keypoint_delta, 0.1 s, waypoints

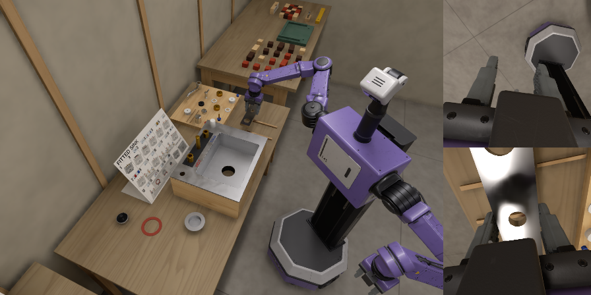R 179 1136 1267, 0 100 0, -92 0 40, 55. L 467 996 282, 0 100 0, -45 0 89, 51. Base. Camera 1323, 0 76 65, 100 0 0

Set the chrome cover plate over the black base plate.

R459460455491500505509500496 L499501499501499501501499501 B501500500
